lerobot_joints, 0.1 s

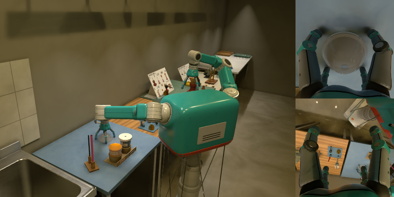R joints 106 56 -53 119 127 -104 6, 283 -143 425, 0 0 -100, 0 100 0, 126, tips 0 -73 123, 72 0 123, 0 72 123, -72 0 123. L joints 61 60 -79 72 -92 67 13, 514 417 13, 0 1 -100, 98 -19 0, 122, tips 0 67 123, 67 0 123, 0 -67 123, -67 0 123. Torso joints 492. Base. Camera -958 837 930, 83 -43 -37, -45 -89 4
{"right_j1.pos": 106.4, "right_j2.pos": 56.1, "right_j3.pos": -52.7, "right_j4.pos": 119.4, "right_j5.pos": 127.1, "right_j6.pos": -104.4, "right_j7.pos": 5.6, "right_grip.pos": 100, "right_thumb_x.pos": 0.0, "right_thumb_y.pos": -72.6, "right_thumb_z.pos": 123.2, "right_index_x.pos": 72.4, "right_index_y.pos": 0.0, "right_index_z.pos": 123.3, "right_middle_x.pos": 0.0, "right_middle_y.pos": 72.4, "right_middle_z.pos": 123.3, "right_ring_x.pos": -72.4, "right_ring_y.pos": 0.0, "right_ring_z.pos": 123.3, "left_j1.pos": 60.9, "left_j2.pos": 59.9, "left_j3.pos": -78.9, "left_j4.pos": 71.7, "left_j5.pos": -92.1, "left_j6.pos": 66.7, "left_j7.pos": 13.0, "left_grip.pos": 96, "left_thumb_x.pos": 0.0, "left_thumb_y.pos": 67.4, "left_thumb_z.pos": 123.4, "left_index_x.pos": 67.3, "left_index_y.pos": 0.0, "left_index_z.pos": 123.2, "left_middle_x.pos": 0.0, "left_middle_y.pos": -67.5, "left_middle_z.pos": 123.0, "left_ring_x.pos": -67.3, "left_ring_y.pos": 0.0, "left_ring_z.pos": 123.0, "t1.pos": 492.3, "forward.pos": 0.0, "left.pos": 0.0, "turn_left.pos": 0.0}

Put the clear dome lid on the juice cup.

{"right_j1.pos": 106.4, "right_j2.pos": 56.1, "right_j3.pos": -52.7, "right_j4.pos": 119.4, "right_j5.pos": 127.1, "right_j6.pos": -104.4, "right_j7.pos": 5.6, "right_grip.pos": 100, "right_thumb_x.pos": 0.0, "right_thumb_y.pos": -72.5, "right_thumb_z.pos": 123.2, "right_index_x.pos": 72.3, "right_index_y.pos": 0.0, "right_index_z.pos": 123.3, "right_middle_x.pos": 0.0, "right_middle_y.pos": 72.3, "right_middle_z.pos": 123.3, "right_ring_x.pos": -72.3, "right_ring_y.pos": 0.0, "right_ring_z.pos": 123.3, "left_j1.pos": 60.9, "left_j2.pos": 59.9, "left_j3.pos": -78.9, "left_j4.pos": 71.7, "left_j5.pos": -92.1, "left_j6.pos": 66.7, "left_j7.pos": 13.1, "left_grip.pos": 87, "left_thumb_x.pos": 0.0, "left_thumb_y.pos": 59.4, "left_thumb_z.pos": 123.4, "left_index_x.pos": 59.3, "left_index_y.pos": 0.0, "left_index_z.pos": 123.2, "left_middle_x.pos": 0.0, "left_middle_y.pos": -58.5, "left_middle_z.pos": 123.0, "left_ring_x.pos": -58.3, "left_ring_y.pos": 0.0, "left_ring_z.pos": 123.0, "t1.pos": 492.3, "forward.pos": 0.0, "left.pos": 0.0, "turn_left.pos": 0.0}
